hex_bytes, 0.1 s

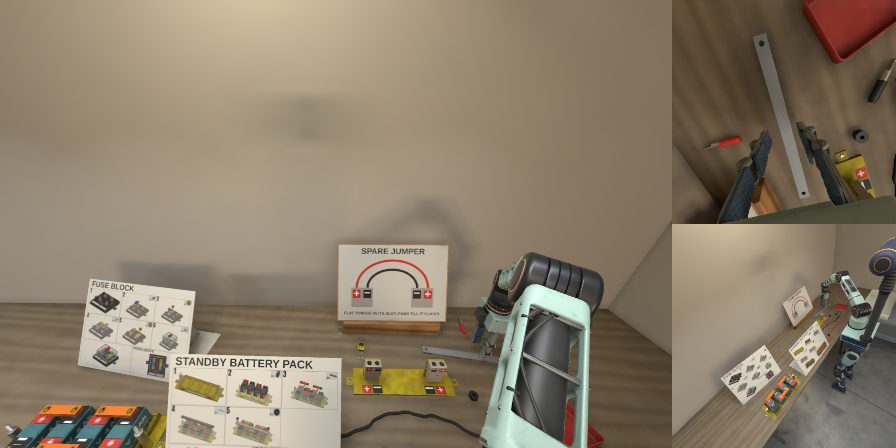R 507 729 516, -1 100 0, -16 0 -99, 46. Base. Camera 797, 0 44 90, 100 0 0

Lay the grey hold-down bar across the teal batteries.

7EC8028A4800800800AA4800800800
